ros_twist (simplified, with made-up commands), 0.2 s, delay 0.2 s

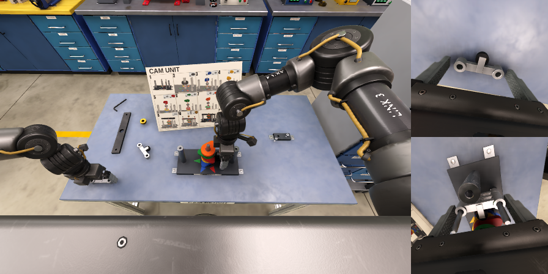R 413 -73 941, 0 0 -100, -100 2 0, 93. L 325 438 870, 0 0 -100, 1 -100 0, 110. Base. Head 0 57. Camera 120 0 1524, 54 0 -84, 0 -100 0

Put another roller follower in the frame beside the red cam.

right_twist: {linear: {x: 0.000, y: 0.000, z: 0.000}, angular: {x: 0.00, y: 0.00, z: 0.00}}
right_gripper: {position: 0.103}
left_twist: {linear: {x: 0.001, y: 0.001, z: -0.002}, angular: {x: 0.00, y: 0.00, z: 0.00}}
left_gripper: {position: 0.084}
cmd_vel: {linear: {x: 0.000, y: 0.000}, angular: {z: 0.00}}
head: {pan: 0.00, tilt: 0.00}
